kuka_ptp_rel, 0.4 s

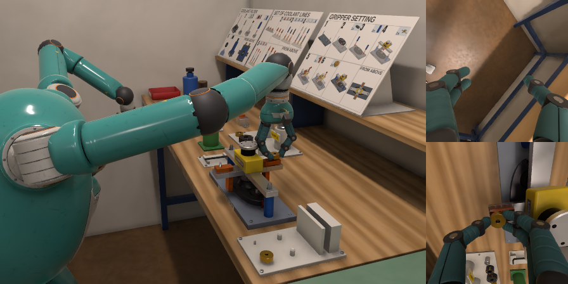R joints 120 41 -77 53 -81 98 44, 631 -119 1019, 1 0 -100, -100 7 -1, 18, tips 0 -18 145, 12 17 146, -12 16 146. L joints 81 125 -90 131 -111 56 77, 325 533 856, 18 30 -94, 74 58 33, 94, tips 0 56 146, 12 -54 147, -12 -55 147. Torso joints 421. Base. Camera 178 -997 1417, 28 89 -35, 95 -30 -1

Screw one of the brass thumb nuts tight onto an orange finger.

R: PTP_REL {A1 1.38, A2 0.04, A3 -3.62, A4 -0.39, A5 2.77, A6 -1.40, A7 51.04}
R: GRIP(2.9)
L: PTP_REL {A1 -0.07, A2 -0.11, A3 -0.10, A4 -0.09, A5 -0.07, A6 -0.08, A7 0.03}
L: GRIP(94.2)
